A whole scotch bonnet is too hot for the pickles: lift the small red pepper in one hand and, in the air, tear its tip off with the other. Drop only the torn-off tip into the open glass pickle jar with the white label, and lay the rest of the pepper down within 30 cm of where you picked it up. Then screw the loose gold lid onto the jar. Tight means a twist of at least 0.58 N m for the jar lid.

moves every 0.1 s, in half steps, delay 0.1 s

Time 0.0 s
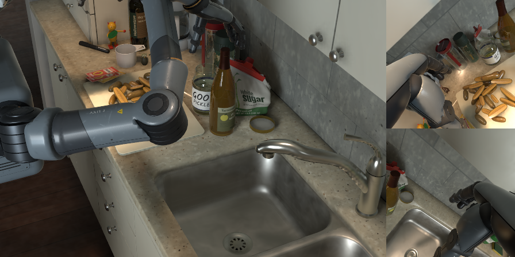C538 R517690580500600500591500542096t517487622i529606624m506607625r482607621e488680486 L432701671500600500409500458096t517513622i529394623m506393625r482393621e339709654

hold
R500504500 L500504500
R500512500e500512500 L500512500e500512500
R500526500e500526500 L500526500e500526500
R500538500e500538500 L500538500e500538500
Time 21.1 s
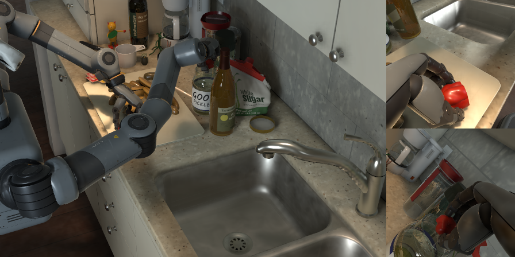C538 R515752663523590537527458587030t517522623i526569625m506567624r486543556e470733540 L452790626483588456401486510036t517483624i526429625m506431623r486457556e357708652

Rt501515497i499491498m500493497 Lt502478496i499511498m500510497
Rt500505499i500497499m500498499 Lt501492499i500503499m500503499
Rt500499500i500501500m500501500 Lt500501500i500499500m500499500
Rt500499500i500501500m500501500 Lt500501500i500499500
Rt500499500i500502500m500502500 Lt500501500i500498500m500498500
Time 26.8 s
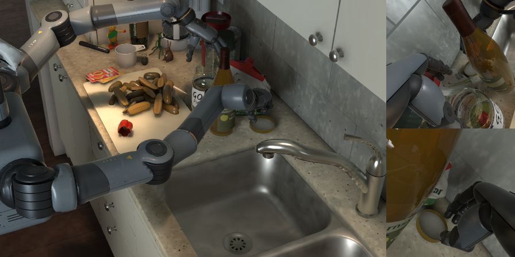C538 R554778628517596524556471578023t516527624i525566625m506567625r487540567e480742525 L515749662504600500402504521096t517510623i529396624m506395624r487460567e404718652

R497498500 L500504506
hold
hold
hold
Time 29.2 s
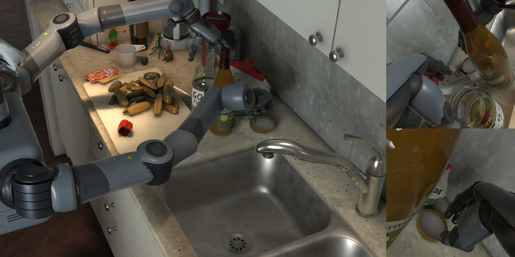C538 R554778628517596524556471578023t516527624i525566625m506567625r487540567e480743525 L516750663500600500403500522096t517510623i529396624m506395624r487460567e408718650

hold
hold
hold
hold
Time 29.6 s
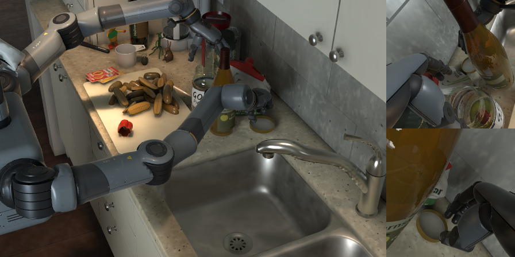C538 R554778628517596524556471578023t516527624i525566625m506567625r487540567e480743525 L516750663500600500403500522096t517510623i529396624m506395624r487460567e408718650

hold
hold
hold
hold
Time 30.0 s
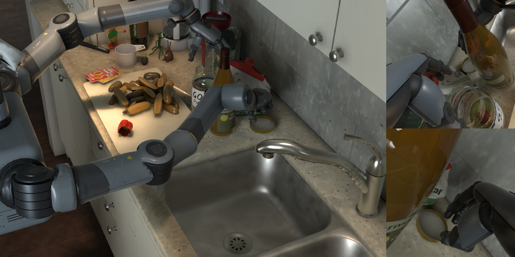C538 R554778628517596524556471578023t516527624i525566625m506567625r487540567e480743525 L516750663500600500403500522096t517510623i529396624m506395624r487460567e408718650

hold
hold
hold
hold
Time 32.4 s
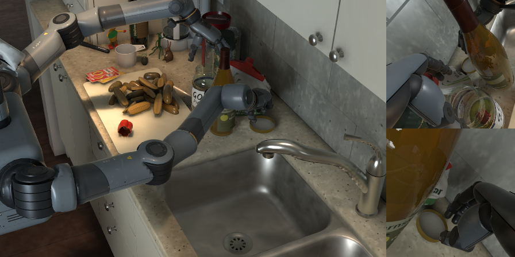C538 R554778628517596524556471578023t516527624i525566625m506567625r487540567e480743525 L516750663500600500403500522096t517510623i529396624m506395624r487460567e408718650

hold
hold
hold
hold
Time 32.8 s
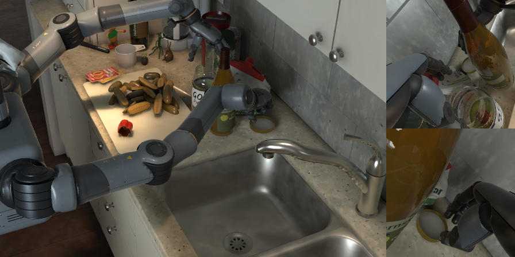C538 R554778628517596524556471578023t516527624i525566625m506567625r487540567e480743525 L516750663500600500403500522096t517510623i529396624m506395624r487460567e408718650

hold
hold
hold
hold
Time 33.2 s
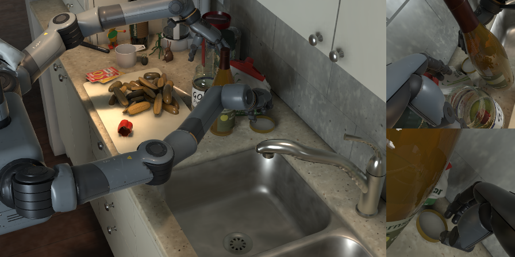C538 R554778628517596524556471578023t516527624i525566625m506567625r487540567e480743525 L516750663500600500403500522096t517510623i529396624m506395624r487460567e408718650

hold
hold
hold
hold
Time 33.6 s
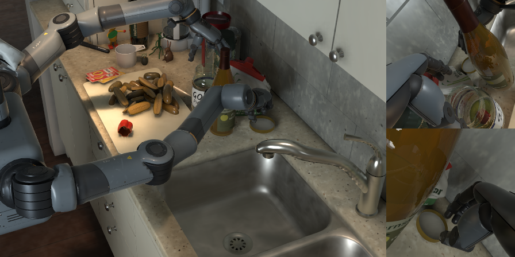C538 R554778628517596524556471578023t516527624i525566625m506567625r487540567e480743525 L516750663500600500403500522096t517510623i529396624m506395624r487460567e408718650

hold
hold
hold
hold
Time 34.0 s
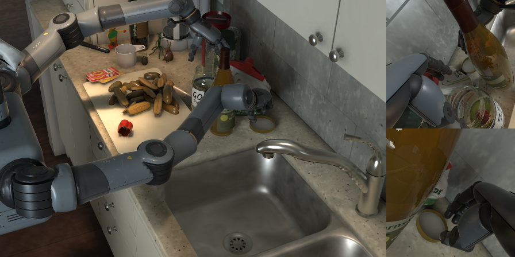C538 R554778628517596524556471578023t516527624i525566625m506567625r487540567e480743525 L516750663500600500403500522096t517510623i529396624m506395624r487460567e408718650

hold
hold
hold
hold
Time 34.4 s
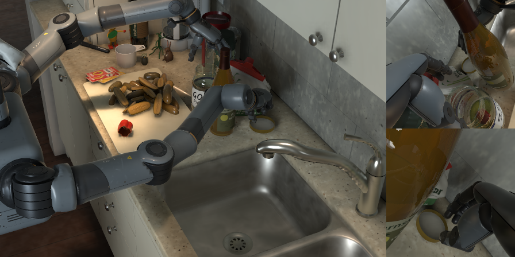C538 R554778628517596524556471578023t516527624i525566625m506567625r487540567e480743525 L516750663500600500403500522096t517510623i529396624m506395624r487460567e408718650

hold
hold
hold
hold
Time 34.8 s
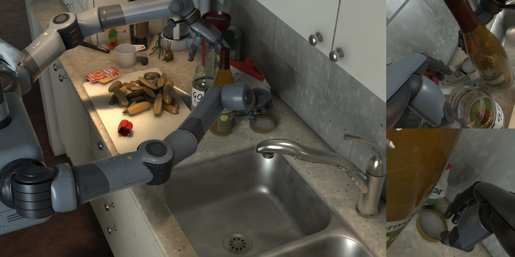C538 R554778628517596524556471578023t516527624i525566625m506567625r487540567e480743525 L516750663500600500403500522096t517510623i529396624m506395624r487460567e408718650

hold
hold
hold
R500512500 L499512501
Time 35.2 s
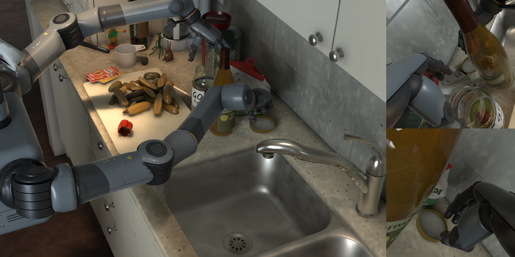C538 R554778628517596524556471578023t516527624i525566625m506567625r487540567e480743525 L516750663500600500403500522096t517510623i529396624m506395624r487460567e408718650

R500526503 L499526501
R502548507 L500540503
R503562508 L499544504
R502558507 L499536501
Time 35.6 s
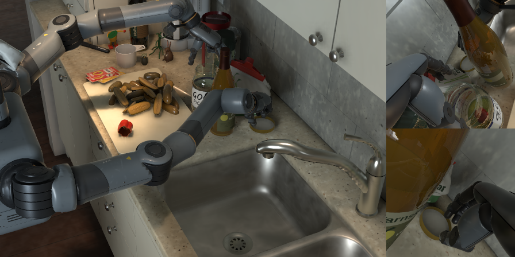C538 R554784629517596524556471578023t516527624i525566625m506567625r487540567e478745527 L516755663500600500403500522096t517510623i529396624m506395624r487460567e407720650

R500542503 L499522501
R500526500
R500514500
R500514500
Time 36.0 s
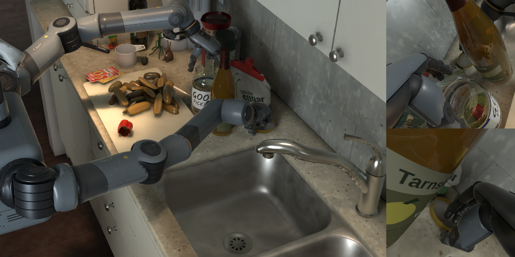C538 R554792630517596524556471578022t517528623i525566625m506567625r487540567e475748532 L515760664500600500403500522096t517510623i529396624m506395624r487460567e406722651

L503504503
Rt501497501
Rt501496501
hold
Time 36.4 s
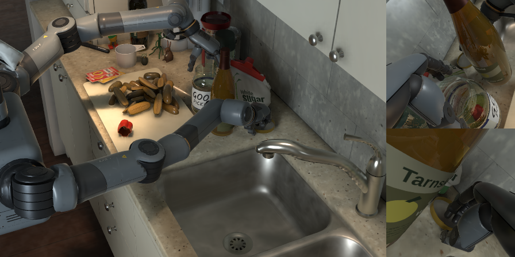C538 R554793630517596524555471578021t516529623i525566625m506567625r487540567e474748532 L515760663500600500403500522096t517510623i529396624m506395624r487460567e406722651

hold
Rt501495501 L503504503
L504504504
Rt501494501
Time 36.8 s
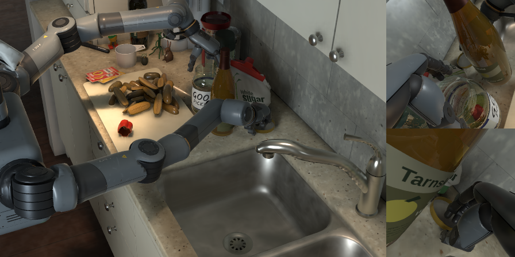C538 R554793630517596524556471578021t517529623i525566625m506567625r487540567e474748533 L515760664500600500403500522096t517510623i529396624m506395624r487460567e406722651

hold
hold
Rt500494501
Rt500493501
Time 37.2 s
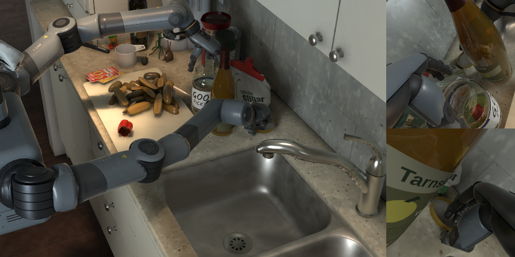C538 R554793630517596524555471578021t517529623i525566625m506567625r487540567e474748533 L515760664500600500403500522096t517510623i529396624m506395624r487460567e407723651

hold
Rt500496501i500497500m500498500 Lt500495501i500503501m500503501
R497514494497500503500t500502501i499494500m500494500 Lt500491501i499507501m500506501
R492516488492500506500t500503501i499494500 Lm500506500
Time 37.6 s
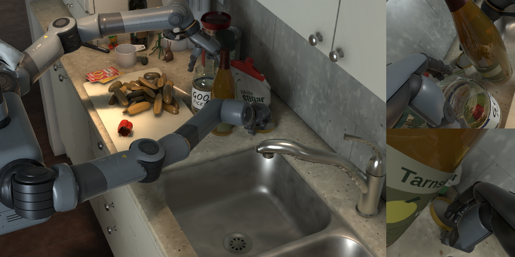C538 R554793630517596524555471578021t517528623i525566625m506566625r487540567e474748533 L515760664500600500403500522096t517509623i529397624m506396624r487460567e407723651

R491514486489500509500t501502501i499493500m500494500 Lt500494500i500504500m500504500
R489512485488500508500t500500501i499493500m500494500 Lt500495500i500503500m500505500
R491510489492500506500t500498502i499493500m500494500 Lt500499500i500503500m500505500
Rt500499501i499494499m500494499 Li500503500m500505500
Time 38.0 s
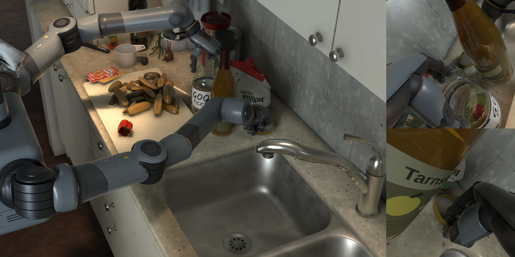C538 R552794627512598518556478580003t517538622i524558625m506559625r487540567e476747531 L516760664500600500403500522080t517500623i528405625m506403625r487460567e407723651

Rt500501501i500496499m500499500 Li500503500m500505500
R500512497 L503502500i500503500m500505500
Rt500505498i499493498m500496498r500500499 Li500503500m500505500
Rt501512495i499488496m500491496r500500497 Li500503500m500505500
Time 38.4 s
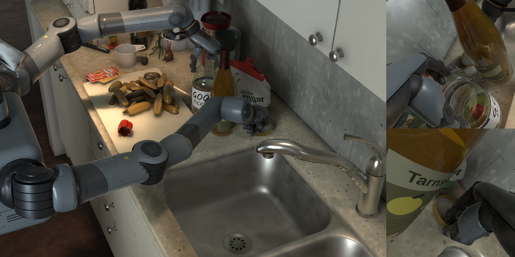C538 R552793627511598517557480580000t517539623i524555626m506556625r487540567e476747530 L515760664500600500403500522075t517501623i528409625m506410625r487460567e407723651

Rt502520491i499484494m500488494 Li500503500m500505500
Rr500500497 Li500503500m500499500
Rr500500497 Li500499500m500499500
Rm500490495r500500497 Lt500491501i500502500m500504500r500500499
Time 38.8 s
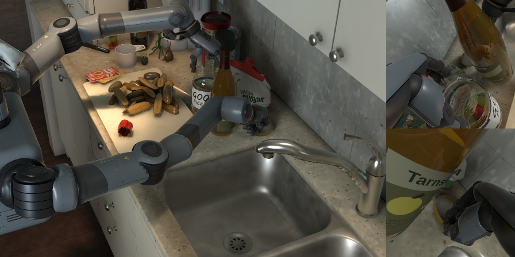C538 R552794627511598517557480580000t517540622i524553625m506554624r487540563e476747530 L516760664500600500403500522073t517501623i527411625m506412625r487460567e407723651

Rr500500497 Lt500481501i500507500m500509499r500500497
L500500500t501473500i499512500m500513498
Rt503520492r500501497 Lr500500497
Lm500513498r500500497
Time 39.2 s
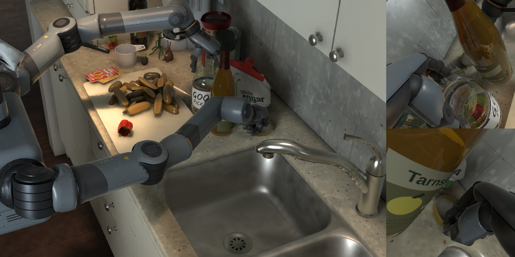C538 R552794627511598517557480580000t517540622i524553625m506554624r487540560e476747530 L515760664500600500403500522070t516498624i527412625m506413625r487460564e407723651

Lt502476499i499512500r500500497
Rr500501499 Lr500500497
hold
R501512496 Lr500499497
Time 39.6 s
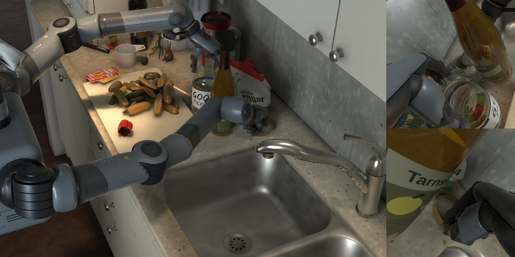C538 R552794627511598517557480580000t517540623i524553625m506554624r487541557e476747530 L515760664500600500403500522069t516498624i527412625m506413625r487460560e407722651

Rt504520491r500501499
hold
Lr500499499
hold
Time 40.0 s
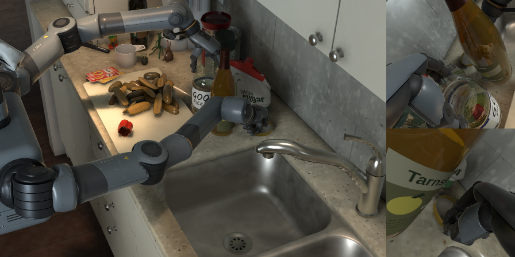C538 R552794627511598517557480580000t517540623i524553625m506554624r486542556e476747530 L515760664500600500403500522069t516498624i527412625m506413625r487459558e406723651

hold
hold
hold
hold
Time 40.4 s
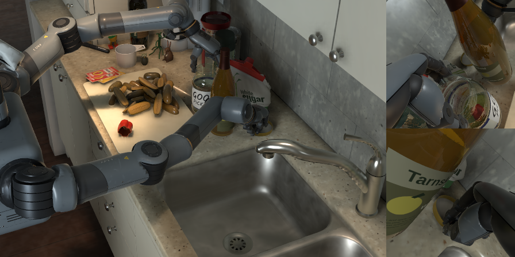C538 R552794627511598517557480580000t517540623i524553625m506554624r486543556e476747530 L515760664500600500403500522069t516498624i527412625m506413625r487458557e406723651

R500504497 L501492499
R501494496 L501482499e503488497
R501472496 L498462496500504500500e501476493
R500446494500502503500 L490446491500508500500e500476494
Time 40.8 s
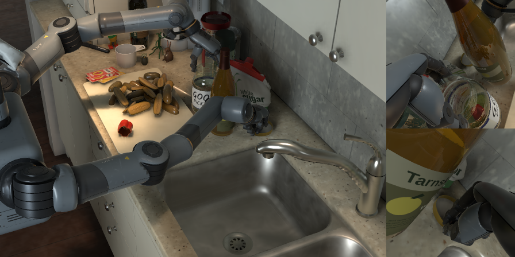C538 R552793627511598516557480580000t517540623i524553625m506554624r486543556e477747529 L516759664500600500403500522069t517498624i527412625m506413625r487458557e407722651

R495430488506508508500 L475442477500516497500
R490430481511514515500e529476450 L461456465500526497500
R490440472515518522500e531486442 L452472454500532497500t503476499r500499499
R490446469518518525500e527496441 L448484450500536497500
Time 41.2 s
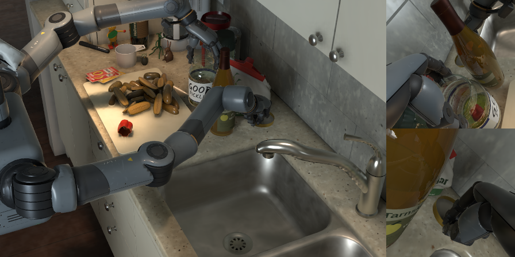C538 R551781625506598520562481576000t517540623i524553625m506553624r486543556e481743523 L511749660501600500406501534069t517498624i527412625m506413625r487458557e403718652

R490448467520520526500e524498441 L444488449499540499500
R488446468521520527500 L444486449497540497500
R490446467521520527500 L442490451499540499500
R491446468520522526500 L445496450500540500500
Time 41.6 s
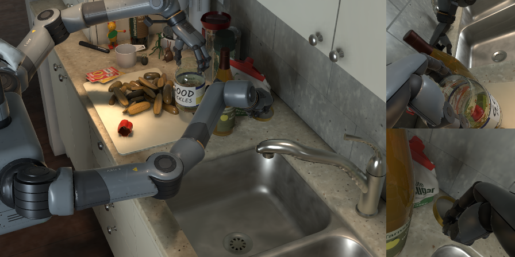C538 R549770618492594534576484563000t517540623i524553625m506553624r486543556e486742510 L500747649503600499419503558069t518498624i527412625m506413625r486457556e394718655

R493446466518522527500 L445502450500540503500
R494446468518520527500 L445504450500540503500
R494446468520520526500 L445504453502540504500
R493446466520520526500 L445506456502538504500e485496502
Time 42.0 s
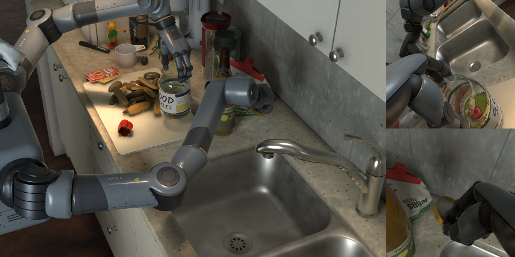C538 R547758612480585549587492548000t517540623i524553625m506553624r486543556e488742501 L488747639503600499439503579069t518498624i527412625m506413625r486457556e389719657

R490450469521518527500 L450508460500534503500
R484460472523516529500 L457512467500530503500
R479474478524510527500e499516459 L472520477500520503500t500476499
R472486483526506528500e499520462 L487528488500510503500
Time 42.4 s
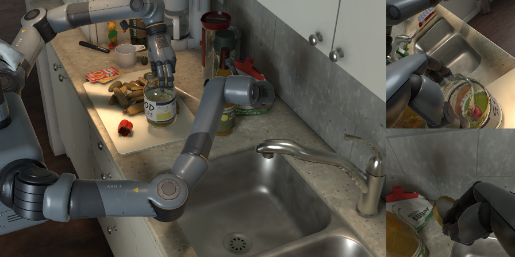C538 R544747606473571565594504535000t517540623i524553625m506553624r486543556e489743493 L478749631501600500461500592069t518498624i527412625m506413625r486457556e385719658

R470492486526504528500 L496532496
R468494485527504527500 L499530499
R468492485527502527500 L499522499
R469490483527502527500 L499510499
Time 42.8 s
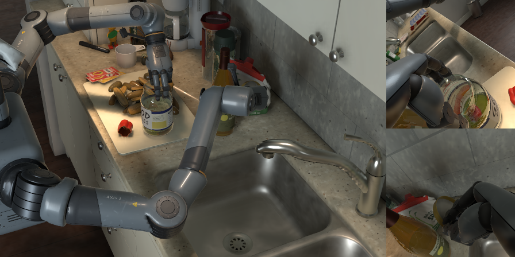C538 R538744604463551578593517533000t517540623i524553625m506553624r486543556e488749484 L476757630500600500465500594069t517498624i527412625m506413625r486457556e384721659

R471490482527502527500
R474492482528502528500 L499502499
R474490482528504528500
R472490483527504527500
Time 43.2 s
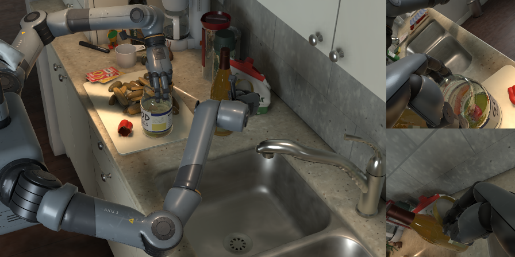C538 R532741600457526587589529536000t517540623i524553625m506553624r486543556e486757478 L476758629500600500465500594069t517498624i527412625m506413625r486457556e384721659

R470488486527504527500
R466488490528504528500i499485494m500491496e480538477
R460488494530504527500
R459490495528506525500
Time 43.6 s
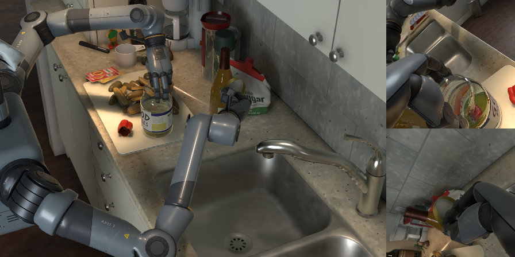C538 R525737597458499591583539539000t517540623i524553625m506553624r486543556e481766472 L476758629500600500465500594069t516498624i527412625m506413625r486457556e384721659

R460490496528506525500
R461490495528506525500
R460490494530506527500t503518492i499486494m500493496
R461490492530506527500t503520491m500492495
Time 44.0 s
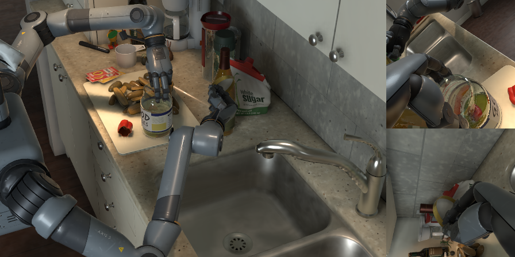C538 R517734596465472589577546544000t517540623i524553625m506553624r486543556e475777470 L476758629500600500465500594069t516498624i527412625m506413625r486457556e384721659

R463492491530506527500m500492496
R466492490530506527500t503518493i499488495m500493497
R467494489528506525500t503520492i499486494
R467494486528506525500t504521491m500492496
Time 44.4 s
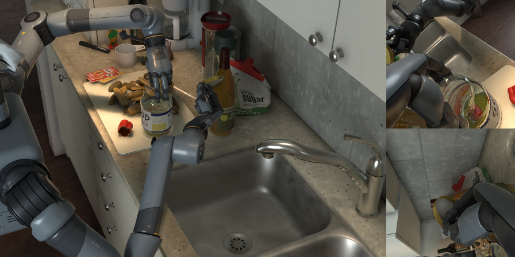C538 R510731594477448582570550551000t517540623i524552625m506553624r486543556e463793476 L476758629500600500465500594069t516498624i527412625m506413625r486457556e384721659

R468496485528506525500t503519492i499487494m500493496 Lt503476499
R471496487527506524500t503517493i499488495m500494497
R478496491521504516500t503514495i499489496m500495498
R487498494513502509500
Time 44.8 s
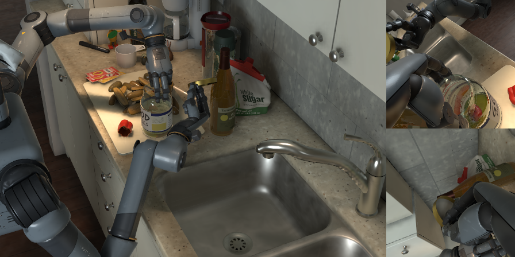C538 R504730590492429570563551558000t517540623i524552625m506553624r486543556e445805487 L476758629500600500465500594069t517498624i527412625m506413625r486457556e384721659

R496500496
R499500499m500495497
R500500500501500501500 L500502500
hold
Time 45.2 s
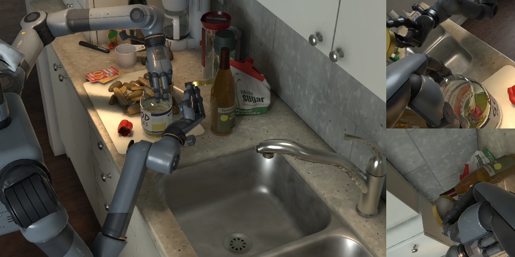C538 R502729589496425566561551561000t517539623i524552625m506553625r486543556e440808490 L476758629500600500465500594069t517498624i527412625m506413625r486457556e384721659

R500500500500500500500
hold
hold
L500504500t501488500i500506500m500506499
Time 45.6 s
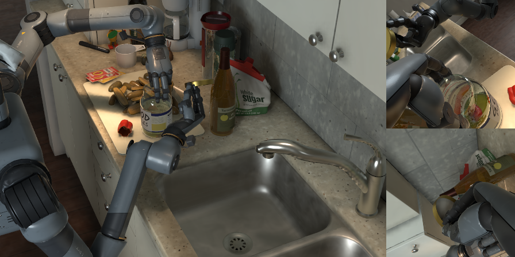C538 R502729589496425566561551561000t517539623i524552625m506553624r486543556e440808490 L476758629500600500465500594069t517498624i527412625m506413625r486457556e384721659

Lt500499500i500500501m500501500
Lt500501500i500499500m500499500
L500504500t500501500i500498500m500498500
Lt500501500m500498500
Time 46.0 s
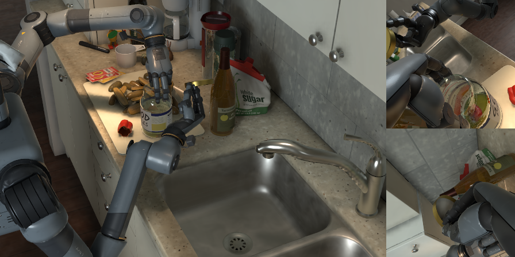C538 R502729589496425566561551561000t517539623i524552625m506553624r486543556e440808490 L476758629500600500465500594072t517500623i527411625m506412624r486457556e384722659

Lt500502500i500497500m500497500
Lt500508500i501492500m500489500r500502504
Li501492500m500489500r500503506
Lt500503500i501494500r500502507
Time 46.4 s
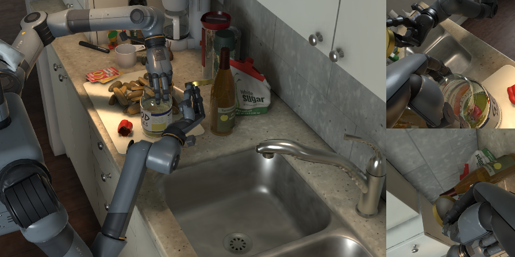C538 R502729589496425566561551561000t517539623i524552625m506553624r486543556e440808490 L476758629500600500465500594082t517504624i528406625m506407625r486458557e384722659

Lr500501506
Lr500500504
hold
Lr500500501
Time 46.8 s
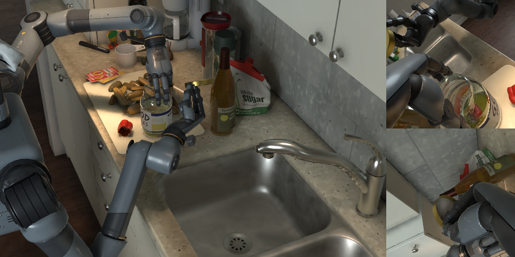C538 R502729589496425566561551561000t517539623i524552625m506553624r486543556e440808490 L476758629500600500465500594092t517507624i528400625m506399625r487460565e384722659

Lr500500501
hold
hold
hold
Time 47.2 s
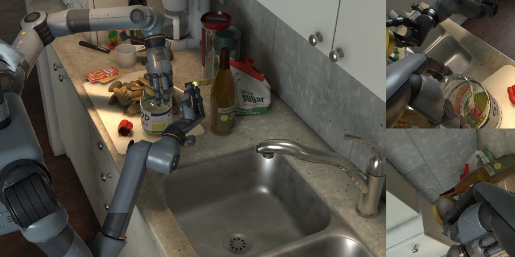C538 R502729589496425566561551561000t517539623i524552625m506553624r486543556e440808490 L476758629500600500465500594091t517507624i528400625m506399624r487460566e384722659

L499498499
hold
hold
hold
